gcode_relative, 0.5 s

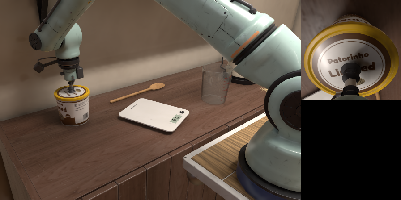R 415 -708 102, 0 0 -100, 0 -100 0, 0. Camera 724 80 483, -57 -69 -44, -78 63 3

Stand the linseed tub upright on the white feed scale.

G91 G1 X0.0 Y0.1 Z35.1
